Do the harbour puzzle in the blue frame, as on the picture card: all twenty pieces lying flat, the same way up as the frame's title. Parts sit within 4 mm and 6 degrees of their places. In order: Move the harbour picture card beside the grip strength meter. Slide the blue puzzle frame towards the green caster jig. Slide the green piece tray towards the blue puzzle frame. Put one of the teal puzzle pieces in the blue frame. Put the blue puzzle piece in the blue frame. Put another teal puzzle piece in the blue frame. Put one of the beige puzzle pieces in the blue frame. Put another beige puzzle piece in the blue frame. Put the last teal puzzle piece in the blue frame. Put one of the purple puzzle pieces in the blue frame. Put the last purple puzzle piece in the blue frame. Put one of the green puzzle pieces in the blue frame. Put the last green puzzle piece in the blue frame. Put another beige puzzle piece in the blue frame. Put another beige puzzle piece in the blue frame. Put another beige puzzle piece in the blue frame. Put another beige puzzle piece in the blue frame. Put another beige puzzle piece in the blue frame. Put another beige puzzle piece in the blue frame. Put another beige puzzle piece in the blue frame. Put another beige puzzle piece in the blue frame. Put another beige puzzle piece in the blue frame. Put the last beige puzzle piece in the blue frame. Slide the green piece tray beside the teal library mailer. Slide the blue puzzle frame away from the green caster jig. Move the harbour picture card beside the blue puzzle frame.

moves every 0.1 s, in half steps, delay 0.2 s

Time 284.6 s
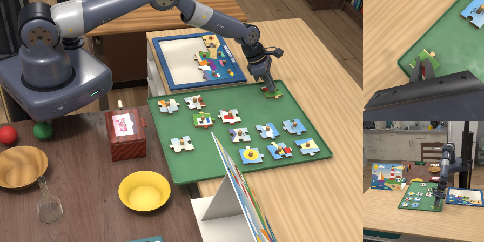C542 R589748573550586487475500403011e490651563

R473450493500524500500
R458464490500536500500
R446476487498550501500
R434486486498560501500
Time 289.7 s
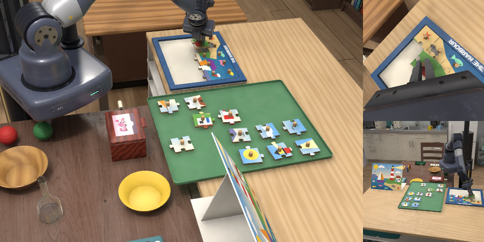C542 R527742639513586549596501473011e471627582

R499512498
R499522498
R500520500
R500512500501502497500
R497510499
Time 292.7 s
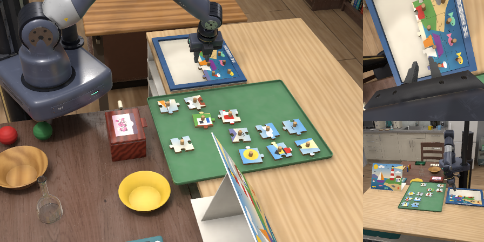C542 R525738592491595528595499530030e474619560

R501502375482456490500
R501504375482456490500
R501508377483456488500
R502510378485456487500
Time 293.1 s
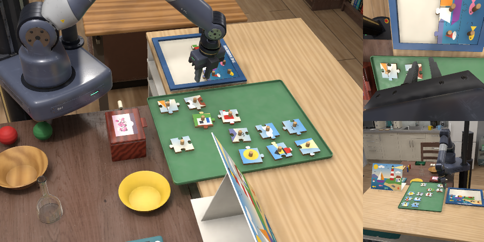C542 R525738568490598515582500557030e475617552

R504514386488460488500
R503518404491466489500
R502520431491474491500
R501520453494484492500
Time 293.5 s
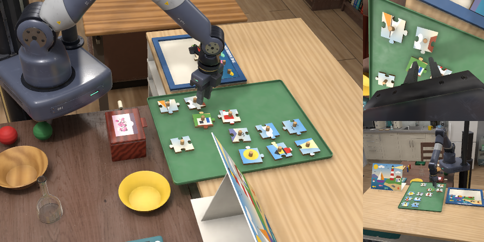C542 R526741540497600503559500581030e475616540

R500516476496492495500
R498508490497496499500
hold
R498498501
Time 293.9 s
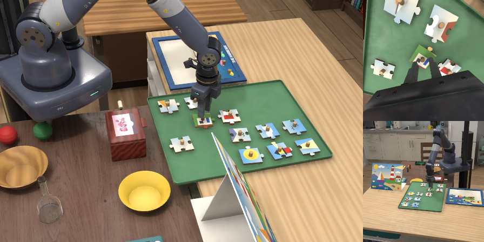C542 R526745533500600500552500586030e476618537

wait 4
R498498501
hold
hold
hold
R495508498500502500500
R494518496
R496520495
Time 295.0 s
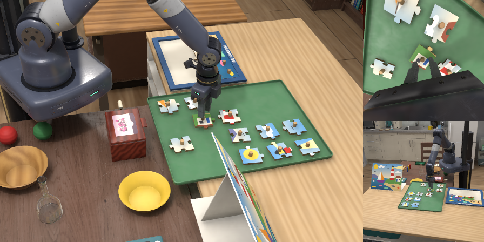C542 R526745534500600500552500586030e476618537

R499516498
R498512501
R498508501
R497502499
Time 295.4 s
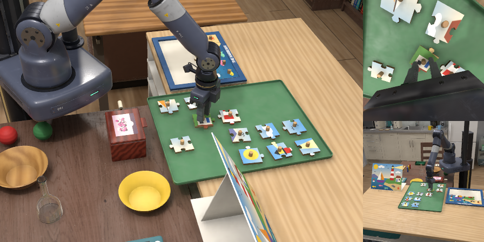C542 R526749533500600500552501585030e478621537

hold
hold
hold
R498498501502500499470
hold
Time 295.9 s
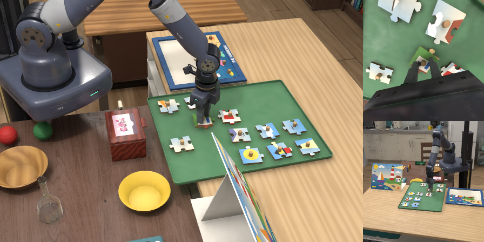C542 R526750533500600500552501585030e478621537

hold
hold
hold
hold
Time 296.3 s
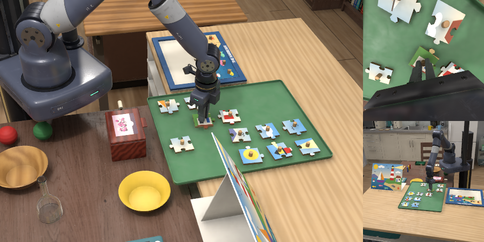C542 R526750533500600500552500585011e478621536

R497490499
R497476499
R498462505500504500500
R497452519500508500500
R497452541500514500500
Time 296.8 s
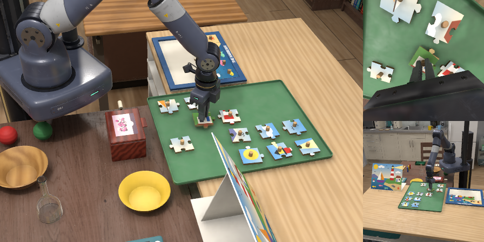C542 R526747533500600500553500585011e476618537

R497464565500522500500
R494478588500530500500
R493486611500538500500
R493490620500542500500
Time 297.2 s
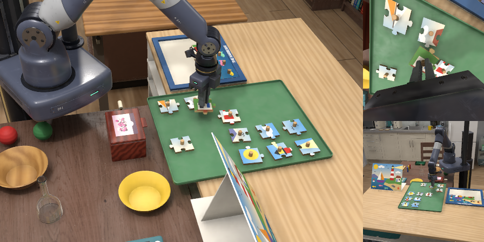C542 R526738544500600500564500577011e472613545

R493494621500544500500
R494496623503544501500
R494496623503542501500
R494498623502544499500
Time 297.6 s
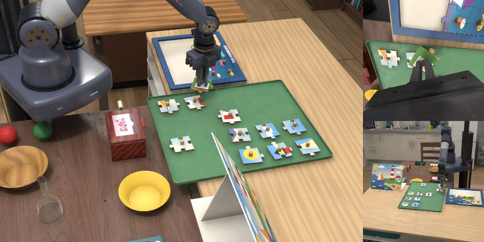C542 R525737571500600499585501553011e470614560

R494498623502544499500
R493500621500544500500
R495500621500544500500
R494500623502544499500
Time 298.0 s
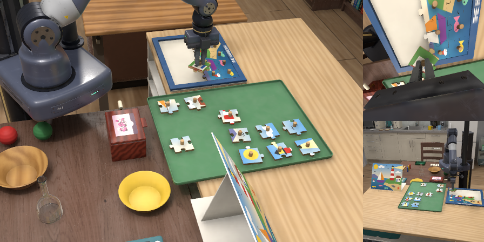C542 R524736598500600500597500523011e469619574

R493502621502542499500
R495506621502542499500
R495510621502544499500
R495512610500540500500
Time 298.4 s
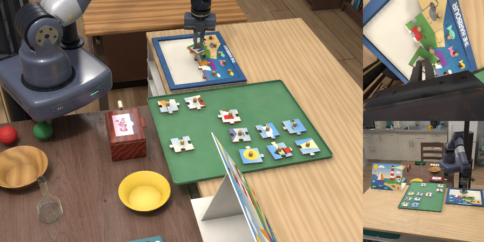C542 R523737622500600499600500494011e468625585

R495516592500532500500
R496518568502524499500
R496518539502516499500
R498512521502508499500
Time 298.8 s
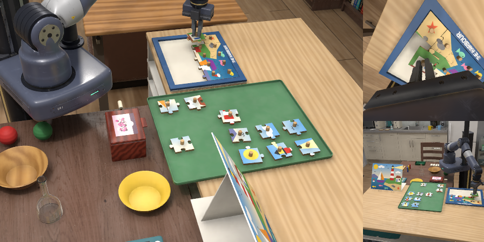C542 R523740646500600499594500465011e467640598

R500508509
R499502503500502500500
hold
R499498498
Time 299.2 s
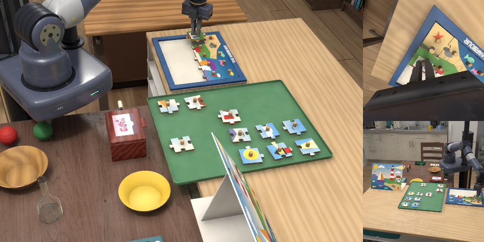C542 R522743653500600500591500458011e467646601

hold
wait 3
R500498496
hold
hold
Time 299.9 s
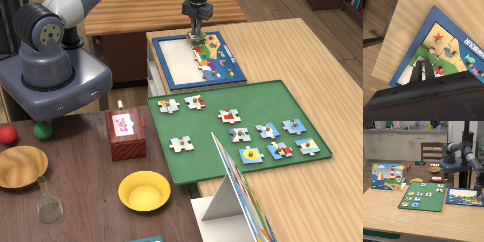C542 R523743653500600499590500457011e467646601

hold
R498510496500498500500
R499520494500496500500
R499520494
R500512496
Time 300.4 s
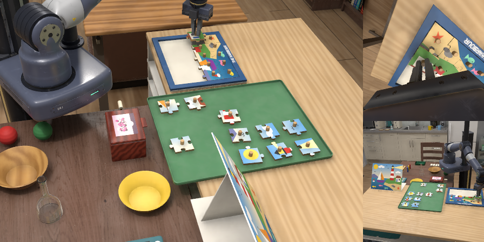C542 R523745652500600499591500458011e467647601

R499508498502500499500
R499508498
R499512498
R499514498
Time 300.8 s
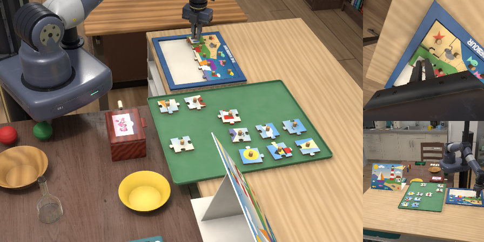C542 R523747652500600500591500459011e468648601

R498512496
hold
hold
R498498496
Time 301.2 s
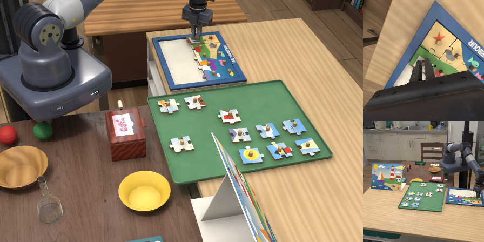C542 R523748652500600500591500459011e468649601

R498484496
R498474496
R497474497
R497484499
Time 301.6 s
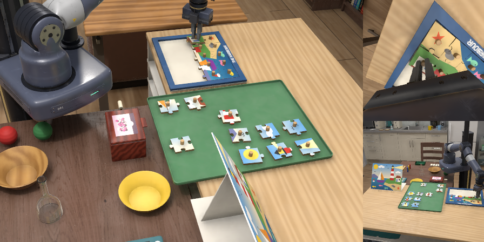C542 R523746652500600500591500459011e468647601

hold
hold
hold
R499504498505498498500
R499508498511498495500
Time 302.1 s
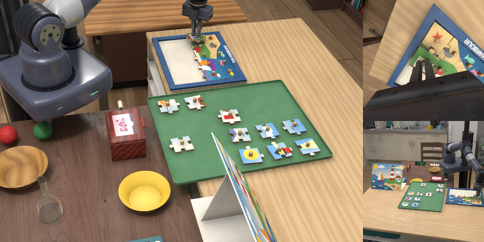C542 R523744652500600500591500459011e467645601

R498508496509498496500
R499506498
R499508498
R499510498
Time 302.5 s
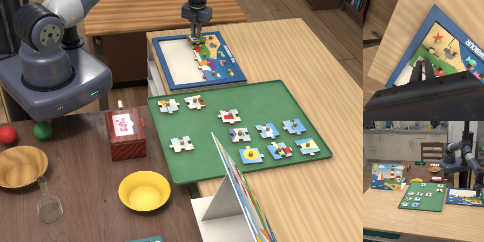C542 R523746652503600505592500460011e467643600

R499508498
R497508499
R497510499
R499512498
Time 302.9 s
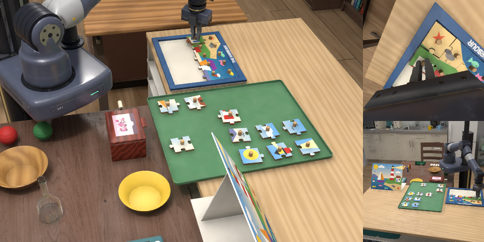C542 R523748652502600505592500460011e467644600

hold
hold
R497496497
R497484497
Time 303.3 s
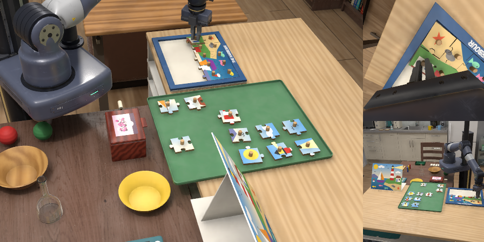C542 R523748652503600505592500460011e468645600

R499474498
R499474498
R499486498
hold
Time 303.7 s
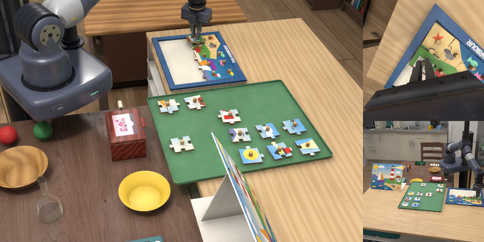C542 R523745652503600505592500460011e467642599

hold
R497502499507502497500
R497506499515502493500
R499510498513500494500
